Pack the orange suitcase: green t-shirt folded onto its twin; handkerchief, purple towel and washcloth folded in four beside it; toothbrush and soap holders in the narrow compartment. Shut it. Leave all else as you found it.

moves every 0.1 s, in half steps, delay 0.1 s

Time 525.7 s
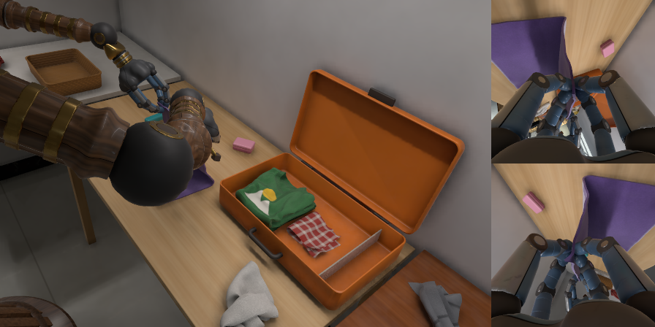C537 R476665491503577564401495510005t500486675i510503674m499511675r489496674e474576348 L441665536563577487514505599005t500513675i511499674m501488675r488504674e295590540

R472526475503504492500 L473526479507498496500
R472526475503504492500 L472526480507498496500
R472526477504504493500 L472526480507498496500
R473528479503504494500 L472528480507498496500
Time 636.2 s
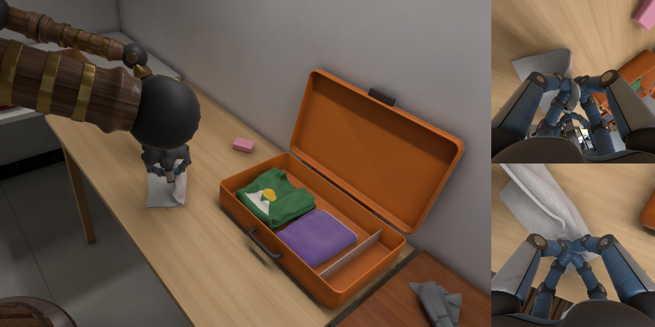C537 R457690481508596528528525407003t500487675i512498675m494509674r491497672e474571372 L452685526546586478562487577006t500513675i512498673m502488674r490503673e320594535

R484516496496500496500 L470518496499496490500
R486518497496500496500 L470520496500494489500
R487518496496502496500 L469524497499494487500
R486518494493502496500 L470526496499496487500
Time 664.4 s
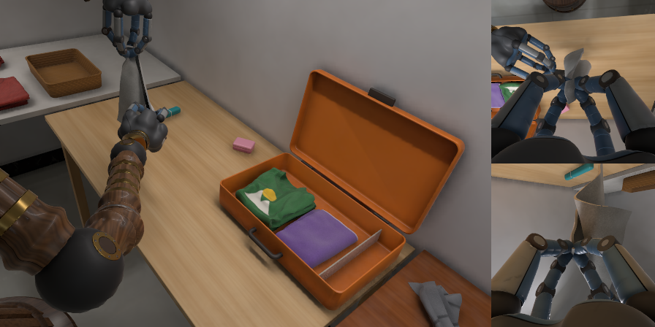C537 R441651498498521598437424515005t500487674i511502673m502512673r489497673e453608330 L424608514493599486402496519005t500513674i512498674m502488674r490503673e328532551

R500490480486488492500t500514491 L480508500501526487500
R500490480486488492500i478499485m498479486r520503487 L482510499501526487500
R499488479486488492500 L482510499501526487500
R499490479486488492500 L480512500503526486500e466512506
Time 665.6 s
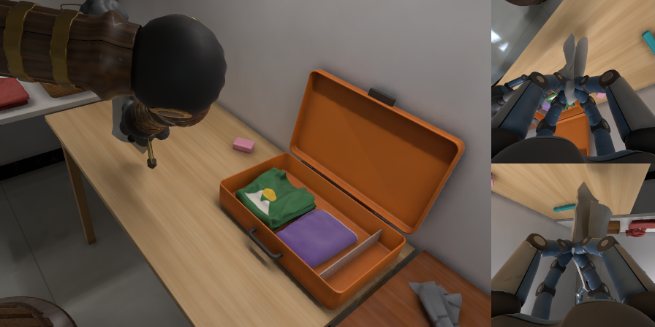C537 R441646484481555581418446518005t500487675i511501674m501512673r490496673e483543350 L413618514517598487436521574006t500513674i512498674m502488674r490503673e303544555

R499490479484488490500 L486522494503528486500e472520497
R500490477483488492500e492416554 L487522493503528486500
R499490479484486490500e487418555 L486522494503526486500
R499490479484486490500 L487522493503526486500
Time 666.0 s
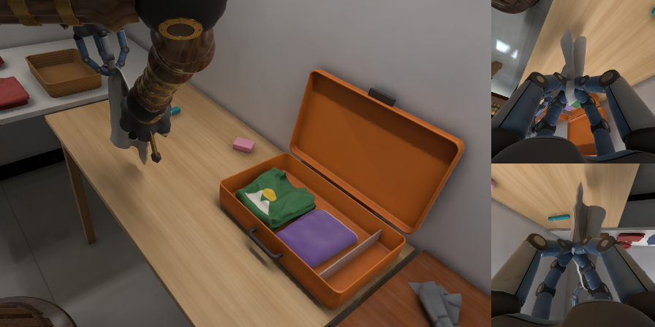C537 R441644479478566572413454516005t500487675i511502674m501512673r490496673e483524360 L411624514524596484456525586006t500513674i512498674m502488674r490504673e294549555

R499490479484488490500 L489524494501526487500
R499490479486490492500 L490524493501526487500
R499492482484490493500 L492522492501526487500
R499492482486488492500 L492522492501524487500
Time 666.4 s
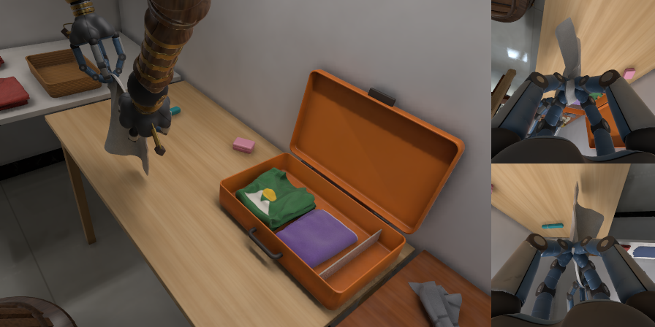C537 R441643475477575562409461513005t500487675i511502674m501512673r490496673e479508369 L409629512530593480478528593006t500513674i512497673m502488674r490504673e287555553

R499492482486490492500 L493522493501522487500
R499492482487490493500 L493522490503522489500
R499492482487490493500 L494522489503522489500
R500492483487490493500 L497520489501520490500
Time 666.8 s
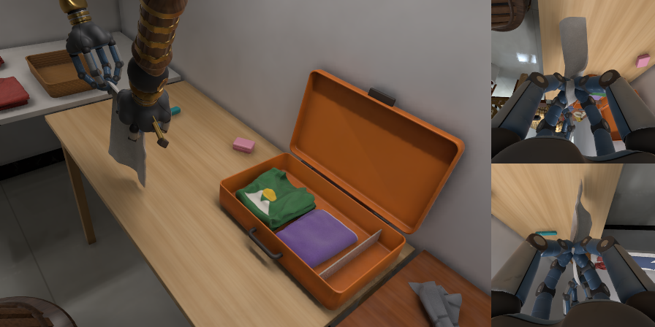C537 R441641471477582553406468509005t500487675i511502674m501512673r490496673e474498377 L407635511534590475497528596006t500513674i512497673m502488674r490504673e282561551

R499492484490492493500 L496518490501518490500
R500494486492494494500 L497518492501518490500
R499494487492494494500 L497516492501516493500e500510497
R501496490 L499508493501508496500e504500501
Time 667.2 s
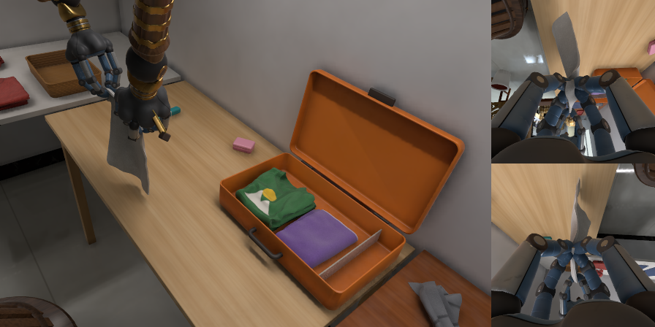C537 R441640468478587545404473506005t500487675i511502674m501512673r490496673e469490383 L407639509537588470513526595006t500513674i512497673m501488675r490504673e279566549

Le506502500
L500498494
hold
hold
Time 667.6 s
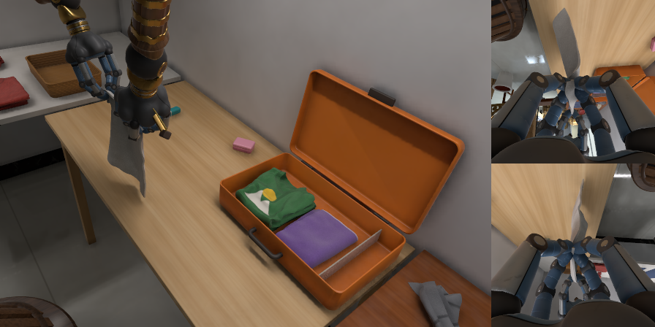C537 R441640467479588543404474505005t500487675i511502674m501512674r490496673e468488385 L407640509538588470516526595006t500513674i512497673m501488675r490504673e279566549

hold
hold
L501498496
hold
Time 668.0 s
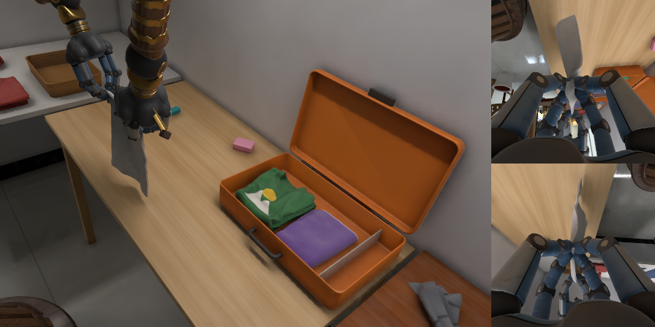C537 R441640467479588543404474505005t500487675i511502674m501512674r490496673e468488385 L407640509538588470516526595006t500513674i512497673m501488675r490504673e279566549

hold
hold
hold
hold
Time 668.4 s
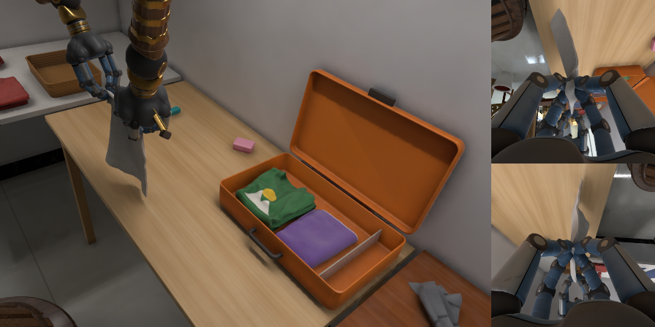C537 R441640467479588543404474505005t500487675i511502674m501512673r490496673e468488385 L407640509538588470516526595006t500513674i512497673m501488675r490504673e279566549

hold
hold
hold
hold
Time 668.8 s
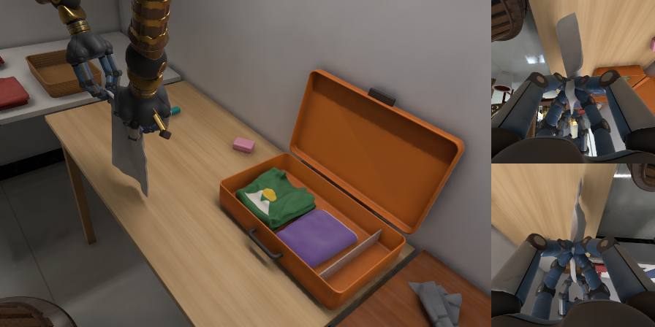C537 R441640467479588543404474505005t500487675i511502674m501512673r490496673e468488385 L407640509538588470516526595006t500513674i512497673m501488675r490504673e279566549

hold
hold
hold
hold
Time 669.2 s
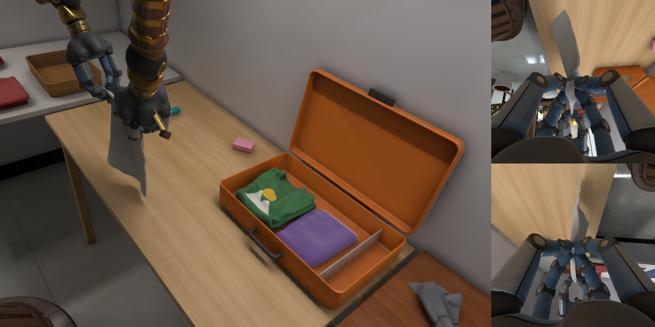C537 R441640467479588543404474505005t500487675i511502674m501512673r490496673e468488385 L407640509538588470516526595006t500513674i512497673m501488675r490504673e279566549

hold
hold
hold
hold
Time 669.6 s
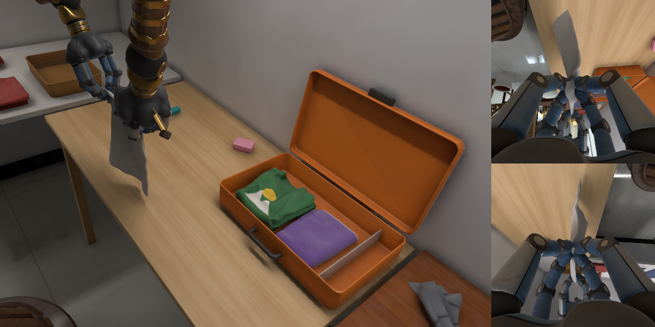C537 R441640467479588543404474505005t500487675i511502674m501512673r490496673e468488385 L407640509538588470516526595006t500513674i512497673m501488675r490504673e279566549

hold
hold
hold
hold
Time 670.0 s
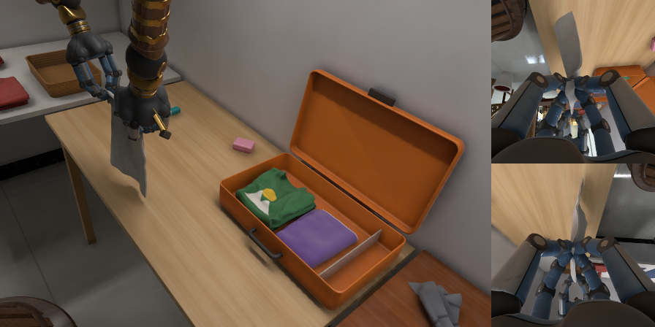C537 R441640467479588543404474505005t500487675i511502674m501512673r490496673e468488385 L407640509538588470516526595006t500513674i512497673m501488675r490504673e279566549

hold
hold
hold
hold
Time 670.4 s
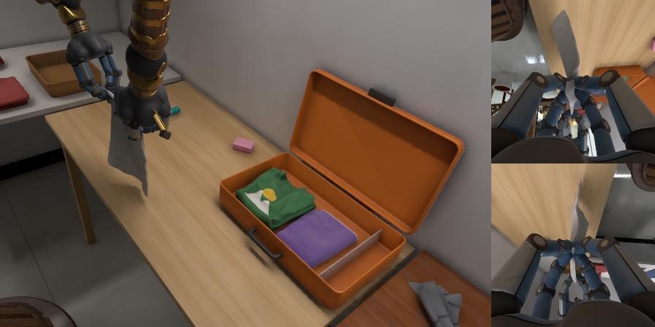C537 R441640467479588543404474505005t500487675i511502674m501512673r490496673e468488385 L407640509538588470516526595006t500513674i512497673m501488675r490504673e279566549

hold
hold
hold
hold
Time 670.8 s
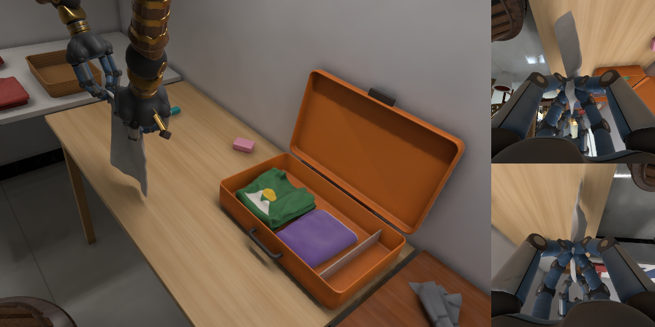C537 R441640467479588543404474505005t500487675i511502674m501512673r490496673e468488385 L407640509538588470516526595006t500513674i512497673m501488675r490504673e279566549

hold
hold
hold
hold
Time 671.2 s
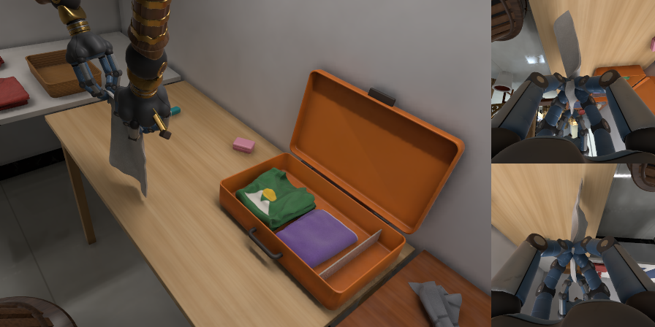C537 R441640467479588543404474505005t500487675i511502674m501512673r490496673e468488385 L407640509538588470516526595006t500513674i512497673m501488675r490504673e279566549

hold
hold
hold
hold
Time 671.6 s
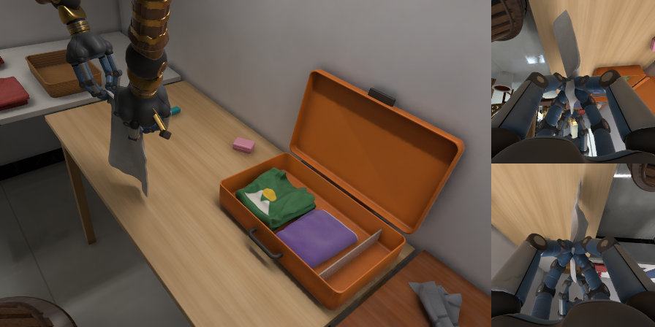C537 R441640467479588543404474505005t500487675i511502674m501512673r490496673e468488385 L407640509538588470516526595006t500513674i512497673m501488675r490504673e279566549

hold
hold
hold
hold
R501494493500498500500 L496502499
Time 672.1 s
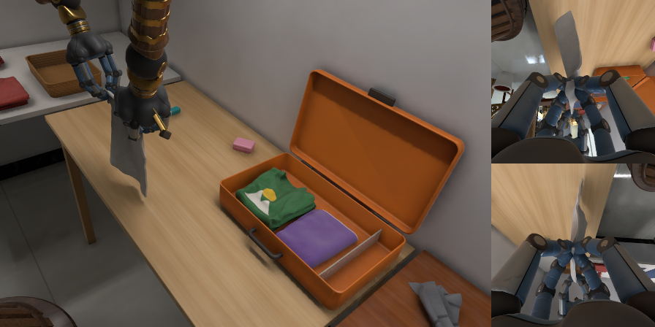C537 R441640467479588543404474505005t500487675i511502674m501512673r490496673e468488385 L407640509538588470516526595006t500513674i512497673m501488675r490504673e279566549

R504490490 L493508501
R508490489500500500500 L493512504
R510494487 L493516507
R513506493 L496520507
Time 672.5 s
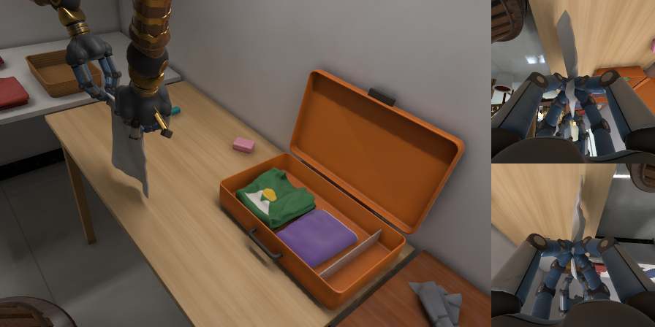C537 R442639466479588543404474505005t500487675i511502674m501512674r490497673e468487382 L406642509538588470516526595006t500513674i512497673m501488675r490504673e278567549

R516518499501500499500r520503486 L499524510m499523484
R518524504i478498485 L506530514
R520526508501502499500 L510530516501500499500
R523524511503502497500 L511528517503500497500i479503486
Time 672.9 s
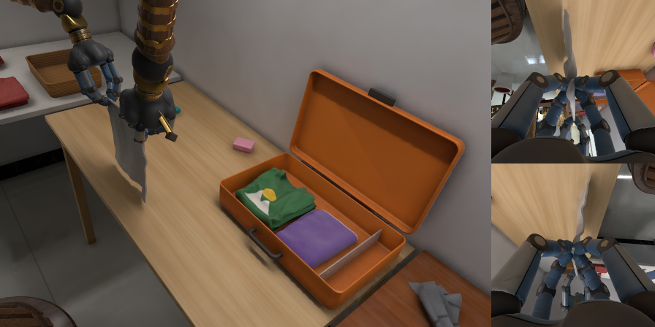C537 R445642467479587544403474504005t500488674i511502674m500512674r489498673e470491382 L407648511538588470516526595006t500513674i511497673m501487675r490503673e278570548

R524518510503502494500 L513522516503498497500
R524514510503502494500e510526504 L516518518504498496500
R524512513e513530496 L518516521504498496500
R531516517504502496500e514536497 L521514521504498496500
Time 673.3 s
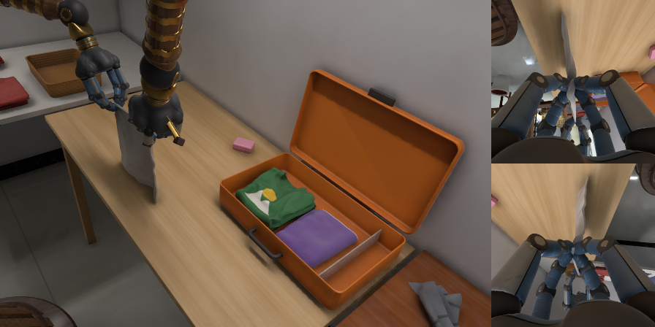C537 R449646470481587545403477505005t500488674i511502674m500512674r489498673e471495384 L411653515540587471516524596006t500513674i511497673m501487675r489503673e280574547

R530516516504502496500e511532500 L525514523504498496500
R527516513503502494500e510526499 L524514524504498496500
R524516510503502494500e510530499 L523514523504498496500
R524520513e508534503 L520516520504498496500
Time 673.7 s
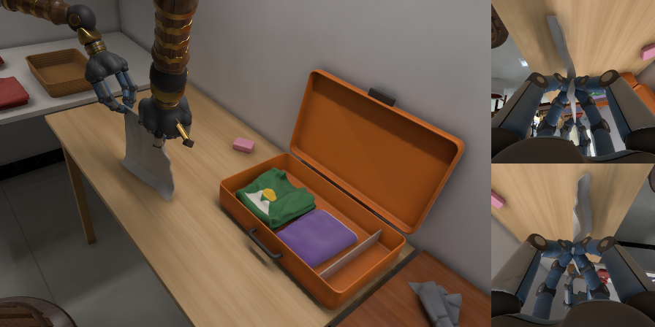C537 R455650475484587547402479505005t500488674i510502674m500512674r489498673e472500385 L417657519542587474516522596006t500513674i511497673m501487675r489503673e284576546

R524522513504502496500e511538500 L520518520504498496500
R521522510e511540497 L520518520504498496500
R523520508503502497500e516542487 L518518518
R521520510504502496500e523556472 L518520518503498497500
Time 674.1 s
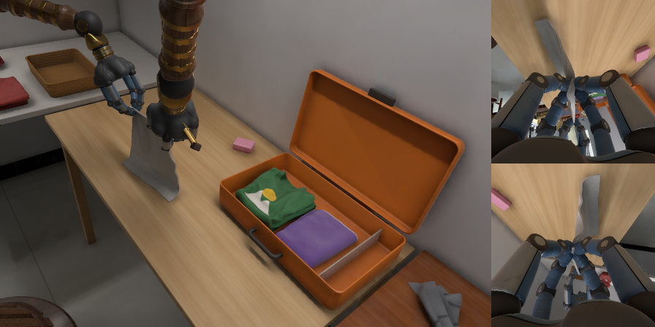C537 R460654479486586549402481505005t500488674i510502674m500512674r489498673e473506386 L422661523545586476516519597006t500513674i511497673m501487675r489503673e288579546

R523522508503502494500e524560465 L518520518504498496500
R520522508e521562467 L518520518504498496500
R520522508503504497500e516558476 L517522517504498496500
R520522508504502496500e514560475 L516524518
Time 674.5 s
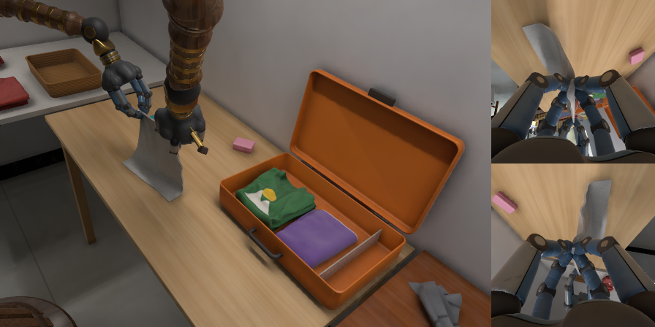C537 R464659482488586550402483506005t500488674i510502674m500512674r489498673e478517381 L427666527547585478515517597006t500513674i511497673m501487675r489503673e292581545

R517524508504502496500e513566473 L516524518503498497500
R518524507e510566476 L517524517504498496500
R518524507503502497500e507564479 L516524518504498496500e514508494
R518522507504502496500e504564479 L513522518504498496500e520510494
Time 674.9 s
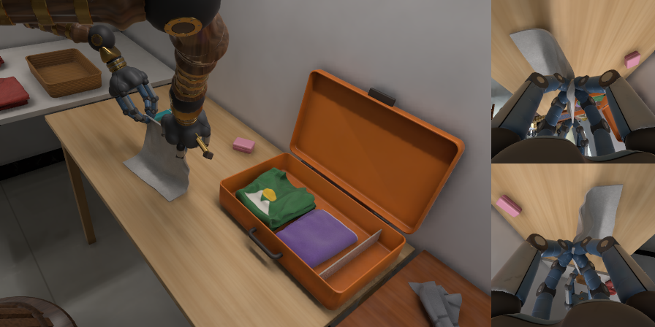C537 R468665486491585552401485506005t500488674i510502674m500512674r489498673e480530375 L431672531549585480515515598006t500513674i511497673m501487675r489503673e295585543

R516524507504502496500e501562482 L513524516
R513520504e500552483 L510520513503498497500
R513516501e499544490 L507516510
R508512500503502497500e499536490 L504512510
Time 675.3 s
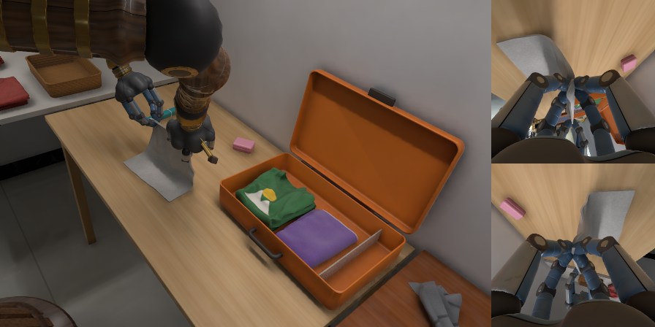C537 R472670488493584554401487507005t500488674i510502674m500512674r489498673e481542371 L435678534551584482514513598006t500513674i511497673m501487675r489503673e299587542

R507508499e499530490 L503506508501500499500
Re499520496 L500504506
R503500494
hold
